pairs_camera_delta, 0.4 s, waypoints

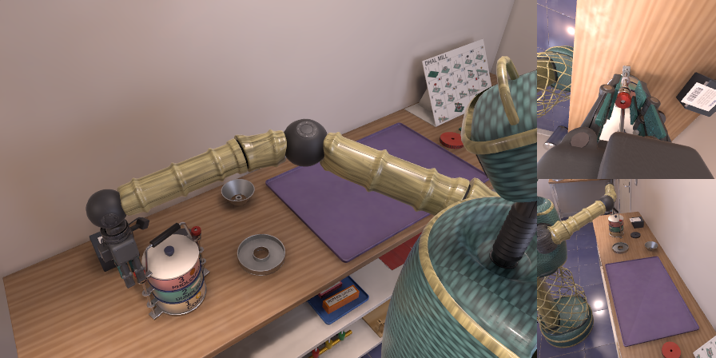R -350 242 1086, 3 77 64, -59 -50 63, 26. Base. Camera 1087, -3 -76 -65

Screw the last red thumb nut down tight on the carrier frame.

position x=-4 y=-7 z=+9 rotation rx=+1.6 ry=+28.9 rz=+24.2 grip=-26 | base forward=+0 left=+0 turn_left=+0.0
